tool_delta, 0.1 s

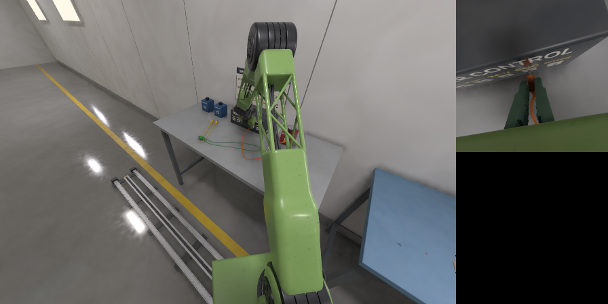R 169 610 966, 32 87 38, 77 0 -64, 13. Base. Head -7 41. Camera 654, 0 66 75, 100 0 0

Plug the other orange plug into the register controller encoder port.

R505501503500500500488 B500500500
